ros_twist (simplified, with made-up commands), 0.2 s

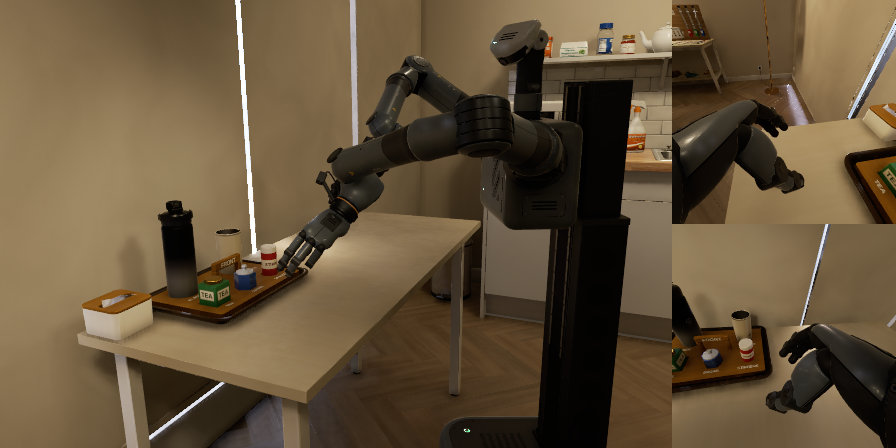R 507 -77 977, 41 27 -87, 57 -82 1, 59, tips 17 9 123, 27 84 124, 6 85 124, -13 40 67. L 601 261 919, 55 -16 -82, -28 -96 0, 71, tips 17 -3 123, 28 -90 125, 6 -91 124, -13 -40 66. Base. Camera 465 1370 1269, 4 -97 -24, -100 -4 -3

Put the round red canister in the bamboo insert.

finished: true
